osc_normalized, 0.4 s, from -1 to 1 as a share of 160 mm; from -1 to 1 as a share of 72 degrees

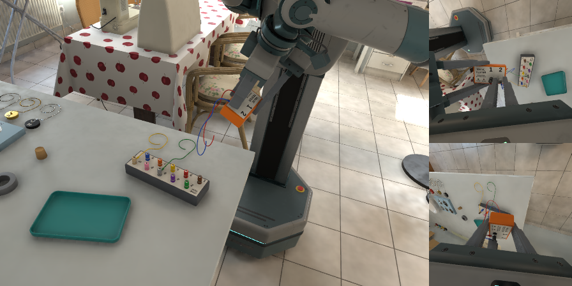R 527 -53 216, 43 -37 -82, 10 92 -37, 59. L 584 -59 250, -21 -34 -92, 97 0 -23, 16. Camera 1146 86 588, -73 -24 -63, -39 92 9

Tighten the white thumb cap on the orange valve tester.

[0.000, -0.002, 0.000, 0.000, 0.000, 0.000, 0.23, -0.003, -0.001, 0.000, 0.000, 0.000, 0.000, 0.90]
